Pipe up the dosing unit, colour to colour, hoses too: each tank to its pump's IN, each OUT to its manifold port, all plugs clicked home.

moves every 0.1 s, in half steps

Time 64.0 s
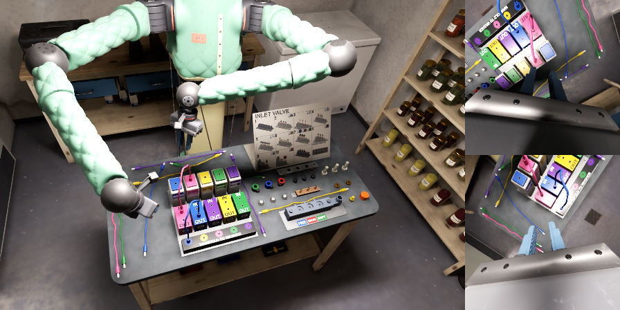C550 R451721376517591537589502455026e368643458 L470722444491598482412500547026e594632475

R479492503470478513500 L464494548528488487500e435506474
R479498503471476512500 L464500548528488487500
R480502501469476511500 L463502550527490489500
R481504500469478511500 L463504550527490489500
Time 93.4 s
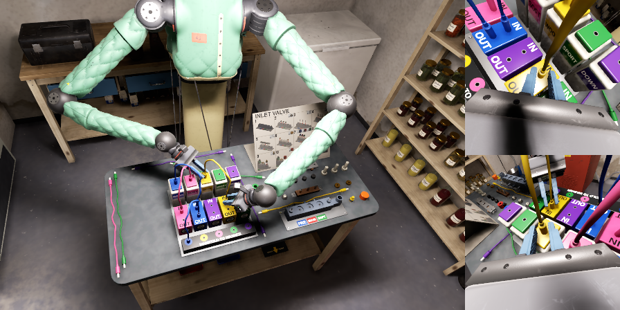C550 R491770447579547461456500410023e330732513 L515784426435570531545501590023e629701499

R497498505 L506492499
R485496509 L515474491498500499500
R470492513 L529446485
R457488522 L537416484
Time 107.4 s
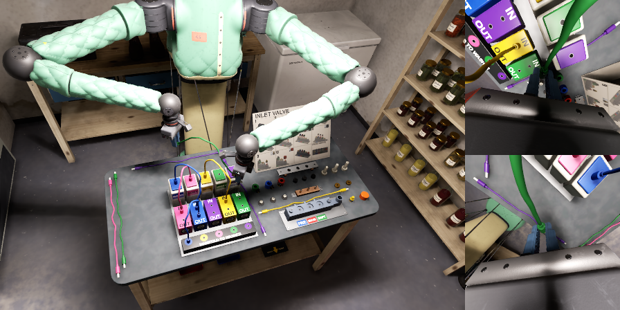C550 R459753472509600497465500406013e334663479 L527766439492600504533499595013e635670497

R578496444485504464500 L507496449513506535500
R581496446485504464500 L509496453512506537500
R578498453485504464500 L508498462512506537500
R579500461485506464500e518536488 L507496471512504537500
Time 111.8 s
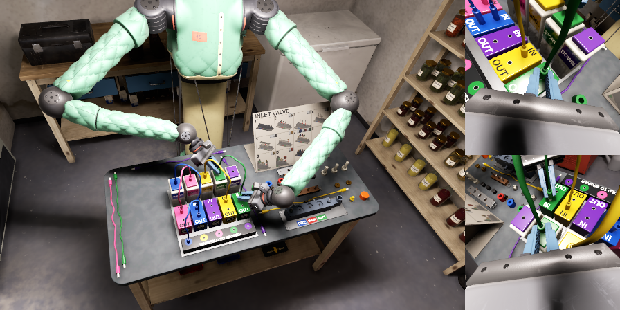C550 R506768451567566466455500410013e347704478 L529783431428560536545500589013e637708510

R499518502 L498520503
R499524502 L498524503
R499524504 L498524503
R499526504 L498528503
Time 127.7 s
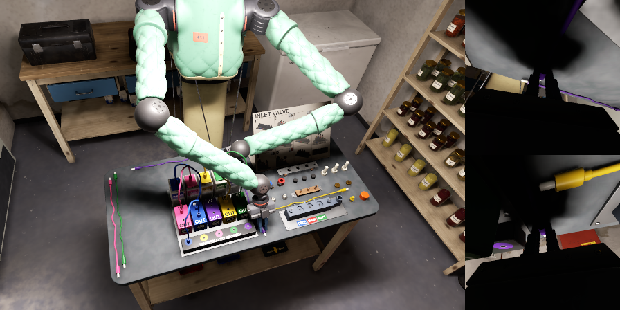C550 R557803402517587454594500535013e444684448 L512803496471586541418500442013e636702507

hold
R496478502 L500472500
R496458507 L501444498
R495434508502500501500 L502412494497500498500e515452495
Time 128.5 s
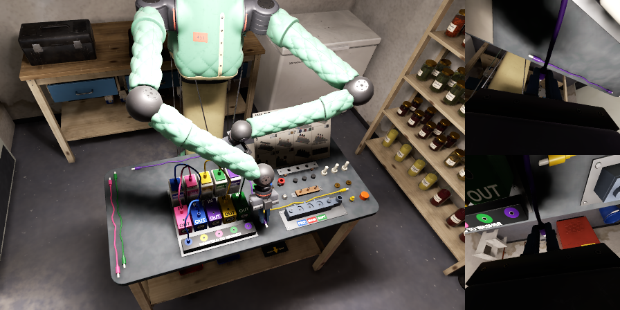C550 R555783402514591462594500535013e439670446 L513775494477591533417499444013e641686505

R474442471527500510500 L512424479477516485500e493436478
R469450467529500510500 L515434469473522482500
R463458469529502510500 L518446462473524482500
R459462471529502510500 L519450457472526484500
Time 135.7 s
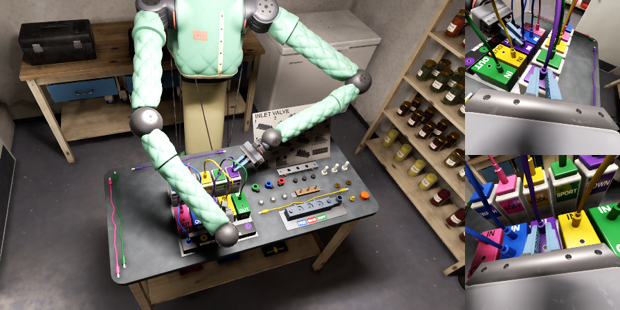C550 R500785421471545585595500532013e436701451 L521770456426545450445501583013e662708549

R497514505 L496520502e497492483
R497498505 L496506502
R497490505 L496498502
R497486505 L498494503
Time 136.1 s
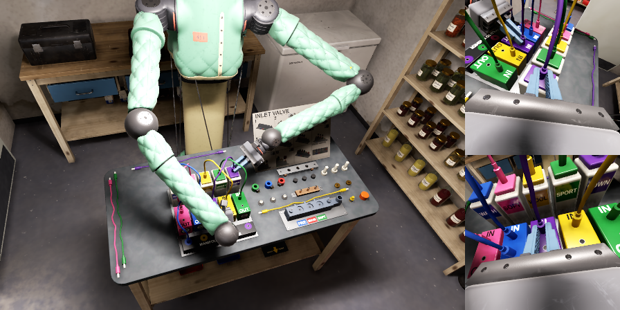C550 R500785421472547584595501532013e432700450 L521770456427548452445499583013e662706548

R497484505 L498492503
hold
hold
hold
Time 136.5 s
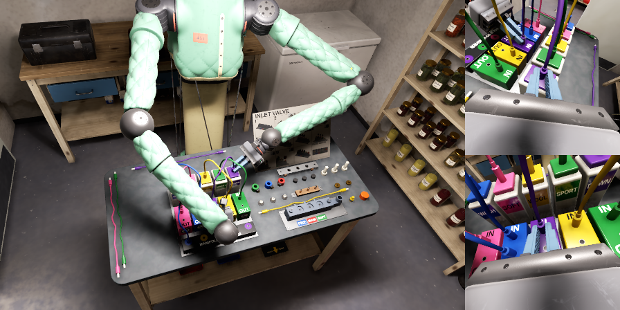C550 R500785421472549582595501532013e429697450 L521770456427549452445499583013e662706548

hold
hold
R497494505500500500500 L497494505
hold
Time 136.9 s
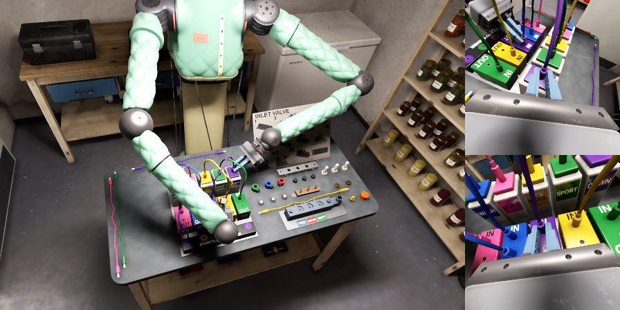C550 R500785421473550582595500531013e428697450 L521770456428549452445500583013e662706549

L497494505500500500500
hold
R498496503500500500500 L496496502500500500500
hold
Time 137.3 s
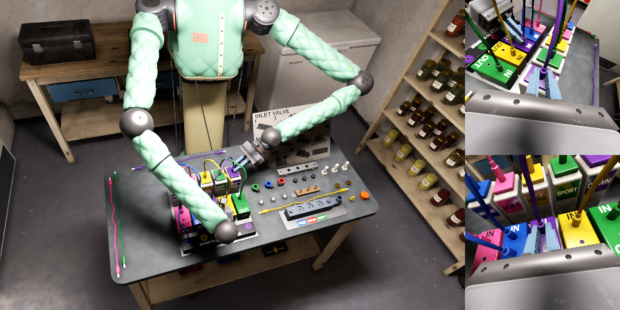C550 R500785421473550582595500531013e428697450 L521770456428550452445500583013e662706548

hold
hold
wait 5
R498496503500500500510 L496498502500500500510
hold
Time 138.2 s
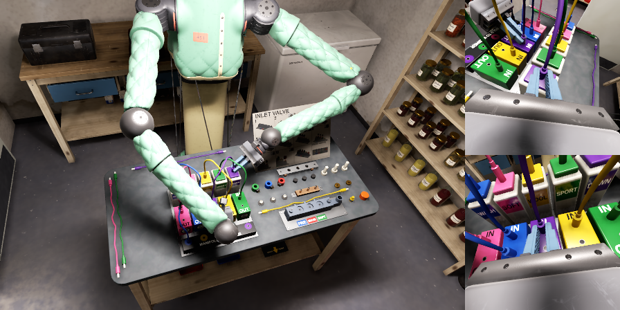C550 R500785421473550582595501531013e429697450 L521770456428550452445500583013e662706548

hold
hold
hold
L499498502
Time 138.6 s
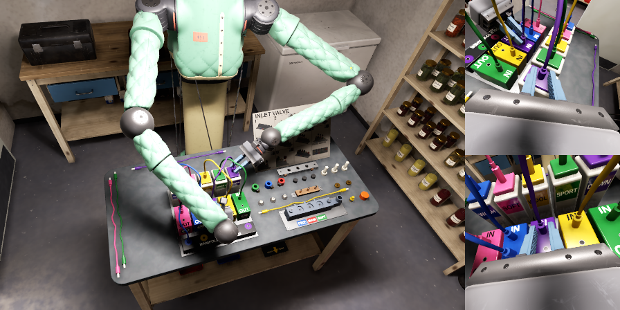C550 R500785421473550582595501531023e429697450 L521770456428549452445499583023e662706548

hold
hold
hold
R495496504502500501500e534506503
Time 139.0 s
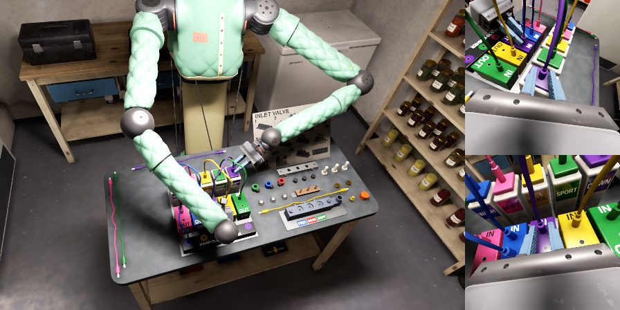C550 R500785421472550582595501531023e429697450 L521770456428550452445499583023e662706548

R495496504503500502500e549492499
Re554480497
Re555476496
Re552476498
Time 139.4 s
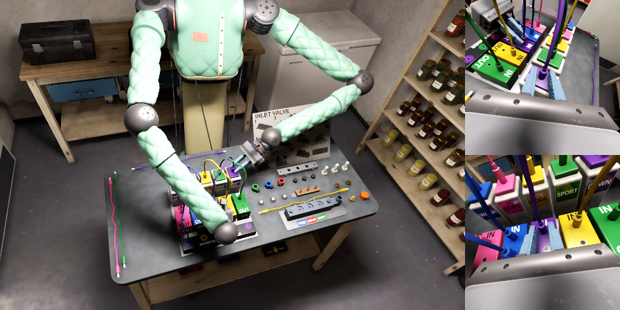C550 R499785421472548583595501531023e433691449 L521770456428550452445499583023e662706548

R499496502e559480498
Re557482501
Re553490504
hold
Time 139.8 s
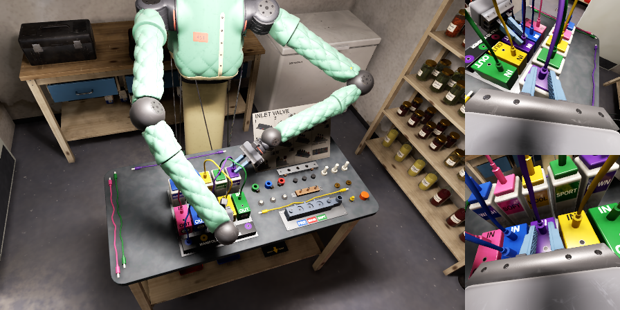C550 R500785421472548583595501531023e440683447 L521770456428550452445499583023e662706548

hold
hold
R500470493e509520504 L503478509498500499500
R505438482e507508500 L513456516
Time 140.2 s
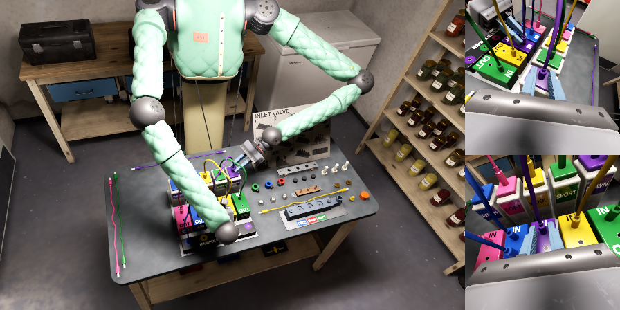C550 R500784420472548583595501532023e440682447 L521769456428550452445500583023e662705548

R507410471e510486499 L523434523
R508398469e520474499 L527422525
R508390469e523466498 L526414522
R504388472500500500503e517462499 L520414518500502500503
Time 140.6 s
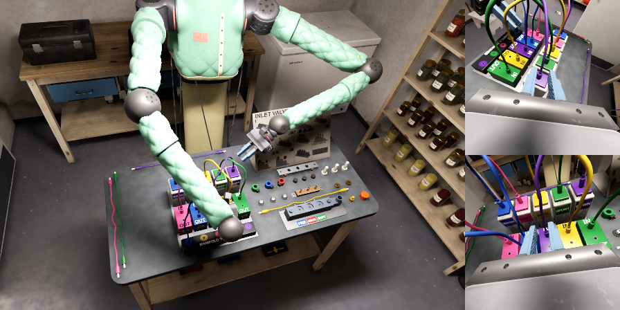C550 R502761413472549583595501531023e437673446 L528752461428549451444500583023e668693554

R493388474498506499500e501458496 L507414504501502498500
R480396472497512498500e482454498 L497418491503502495500e502458482
R464400464489520495500e462446496 L488422478508504488500e496426452
R457416460483526496500e448450499 L487436472511504483500e486414431
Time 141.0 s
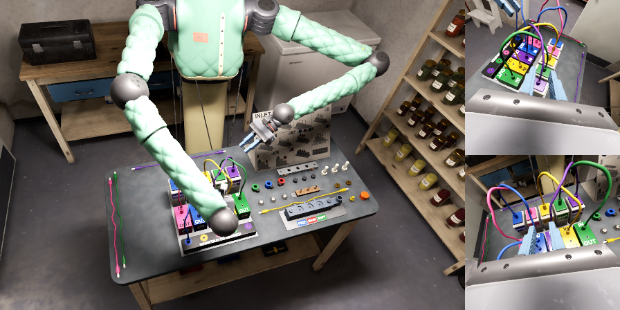C550 R498741406481554582598501522026e429658445 L528737458429554455446500584026e670682552

R452428456478530497500e440452504 L487440465513504477500
R450442460475530498500e442456505 L488452468515506477500
R449450464473530497500 L489462473515506477500
R450456470472530499500 L490468479515504474500
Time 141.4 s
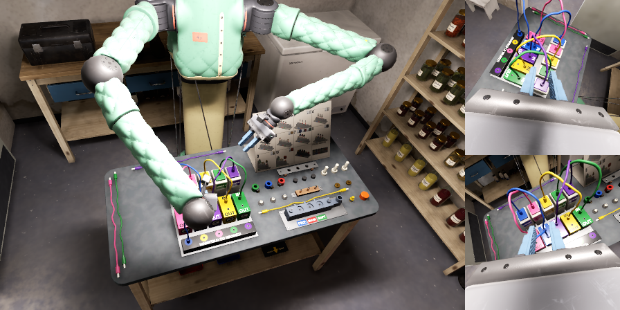C550 R488730398499568574600501501026e412645446 L527728451438569463449500586026e666667539

R450464477473530501500 L489472483515504474500
R449468483473530501500 L489474488515504474500
R444474490473530504500e422480520 L489478491515504474500
R443476496472528506500e421486522 L489480495513504473500
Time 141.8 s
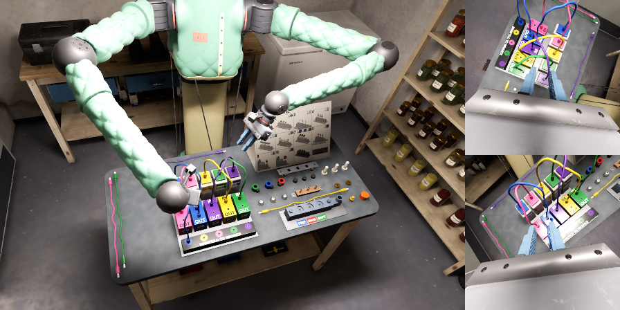C550 R478724394511581558598501480026e393634451 L525723448451583473451500587026e660658527

R443480503472528506500e427482524 L486486503513504473500
R442482512474528507500e424482529 L487486508513504473500
R441484521473528508500e423488530 L487488516515504474500
R441488528473528511500e428484534 L488492521515504474500
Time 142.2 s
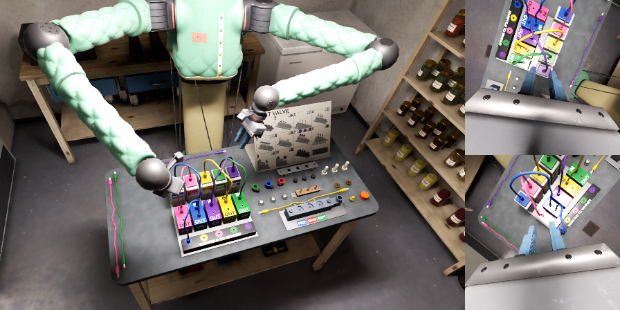C550 R467722397516591539592501461026e374628459 L523721450467593483454500589026e653650517

R443490536475528512500e434482535 L487494530514504471500
R441494545475526512500e426494540 L487494534514504471500
R439498553477526513500e425504542 L485498541513504473500
R436502561476528515500e424512543 L486502546513504473500
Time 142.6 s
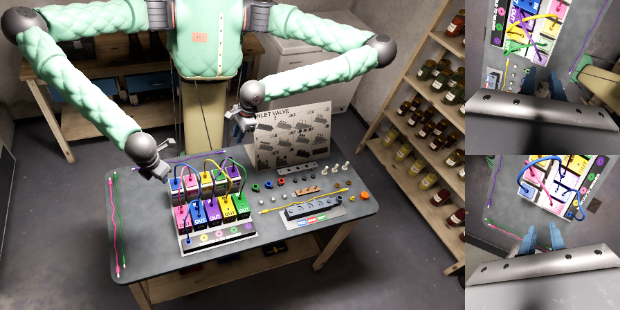C550 R454721406513597520582500443026e355624469 L520721457485599493457500590026e644643508

R437502566476526518500e434506543 L485506552514504471500
R436506575478526519500e434518543 L485508559513506470500
R438510579480526520500e440520540 L485510562513504470500
R438514586480526520500e440534540 L487514568513504470500
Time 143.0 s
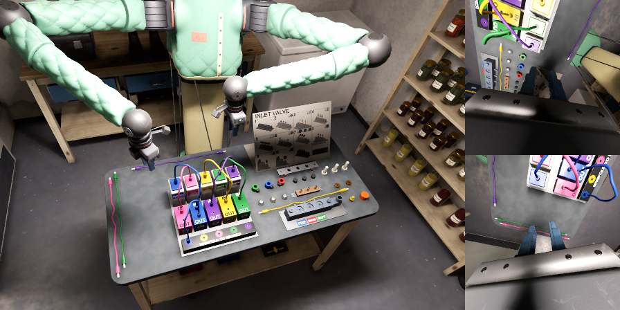C550 R441723421502600502570500429026e339626481 L517723469506600502459500591026e634637498

R441516590481526521500e450526536 L485516569513504473500
R440520595483526522500e454536534 L486520572513504473500
R443520594485524523500e460538529 L485520569511504472500e427490447
R443524597485522523500e465538525 L486524572511504472500e420496447
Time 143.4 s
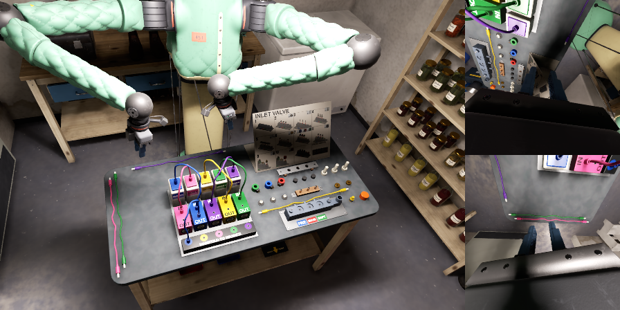C550 R428728439486598490557500418026e327632490 L513728483526596510462501593026e620633488

R446528596485522523500e470548521 L485528574511504472500e416504445
R447532595486522524500e477546513 L487532571510502473500e416516449
R447538595488522526500e487536506 L485538569510502473500e413524450
R452540591489520524500e497524498 L488542566510502473500e409530452
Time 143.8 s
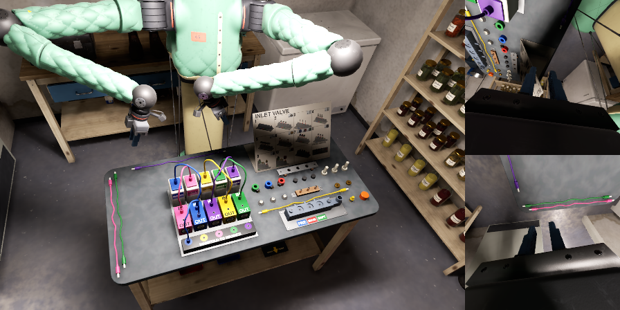C550 R417735458468593484543500410026e320640495 L510735497544588516464501593026e603635478

R455550590491518525500e509526487 L488552566511504472500
R457558584490518527500 L489560560510504473500
R465572568491514525500 L491572549509502475500
R474588555492512523500 L494588539509500475500
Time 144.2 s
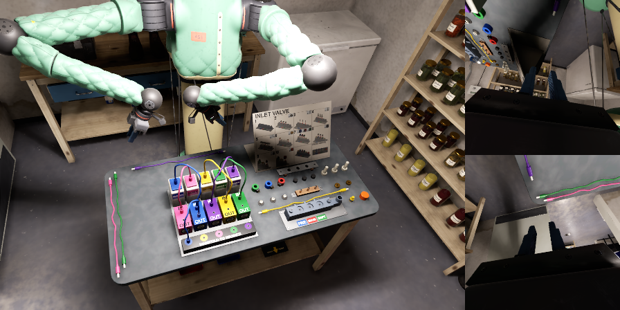C550 R408749474450585482533499406026e322647492 L508749508560577521466501594026e583644468

R487598530494506520500e551552438 L497598522508500481500
R496606514497502515500e555554438 L501608510506500487500
R502608504e549558451 L503608502502500494500
R504610505499500502500 L503612502
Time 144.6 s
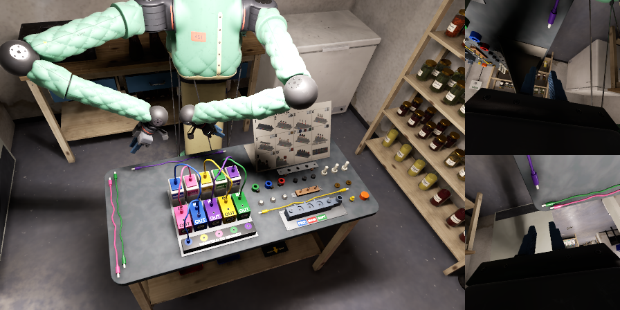C550 R407771476443580482531501405026e333658480 L507771509567570524466500594026e571662464

R502602504e518582488 L501602503
R502590504e497594508 L499592504
R499568504e487584520 L499568504
R501550503e495556511 L501552503
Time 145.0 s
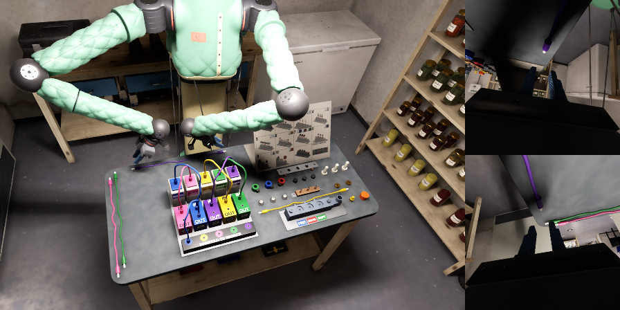C550 R407789476443580481531500405026e334675480 L507789510567570524466500594026e567676464

R502532501 L502534501
R504518501 L504520501
L503508502
R503500502 L502502501
